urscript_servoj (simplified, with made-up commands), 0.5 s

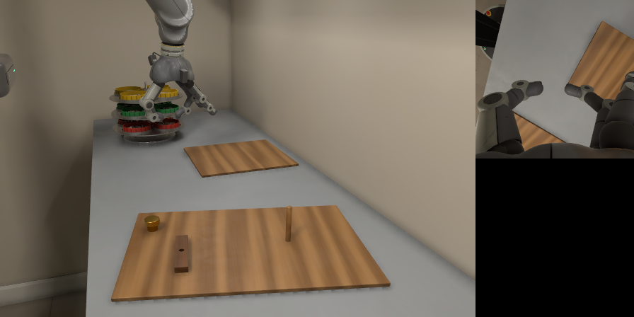R joints 40 40 37 113 -32 47 -22, 536 -35 165, -5 19 -98, 96 29 0, 37, tips 0 -33 159, 30 125 157, 0 28 160, -30 124 158. Torso joints 918. Base. Camera 277 -1125 434, 37 87 -33, 92 -39 -1
servoj([0.7045, 0.7016, 0.6493, 1.9661, -0.5670, 0.8165, -0.3886])
rq_move(193)
set_thumb([0.000, -0.033, 0.159])
set_index([0.030, 0.125, 0.157])
set_middle([0.000, 0.028, 0.160])
set_ring([-0.030, 0.124, 0.158])
set_torso([0.918])
set_base([0.000, 0.000, 0.0000])

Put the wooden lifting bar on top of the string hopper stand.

servoj([0.8580, 0.7252, 0.5610, 1.9728, -0.5975, 0.7489, -0.3985])
rq_move(198)
set_thumb([0.000, -0.029, 0.158])
set_ring([-0.030, 0.125, 0.157])
set_base([0.000, 0.000, -0.0001])
